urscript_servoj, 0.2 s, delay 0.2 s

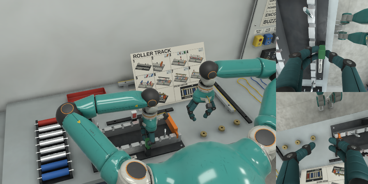R joints 125 76 -70 129 117 -93 3, 358 -155 172, 0 1 -100, 17 98 1, 35, tips 0 -26 145, 12 26 146, -12 26 146. L joints 114 57 -67 129 -76 92 -82, 352 80 102, 0 0 -100, -100 0 0, 12, tips 0 15 144, 12 -15 146, -12 -15 146. Torso joints 405. Base. Camera -404 377 1003, 75 -25 -62, -31 -95 0
servoj([2.1767, 1.3249, -1.2168, 2.2479, 2.0454, -1.6194, 0.0460]) # right
rq_move(184) # right
set_thumb([0.000, -0.026, 0.145]) # right
set_index([0.012, 0.026, 0.146]) # right
set_middle([-0.012, 0.026, 0.146]) # right
servoj([1.9979, 1.0002, -1.1733, 2.2507, -1.3273, 1.6054, -1.4335]) # left
rq_move(230) # left
set_thumb([0.000, 0.015, 0.144]) # left
set_index([0.012, -0.015, 0.146]) # left
set_middle([-0.012, -0.015, 0.146]) # left
set_torso([0.405])
set_base([0.000, 0.000, 0.0000])

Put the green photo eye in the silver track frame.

set_thumb([0.000, -0.027, 0.145]) # right
set_index([0.012, 0.025, 0.146]) # right
set_middle([-0.012, 0.025, 0.146]) # right
servoj([1.9783, 0.9950, -1.1858, 2.2596, -1.3567, 1.5945, -1.4281]) # left
rq_move(255) # left
set_thumb([0.000, -0.002, 0.136]) # left
set_index([0.012, 0.000, 0.140]) # left
set_middle([-0.012, 0.000, 0.140]) # left
set_base([0.000, 0.000, 0.0001])
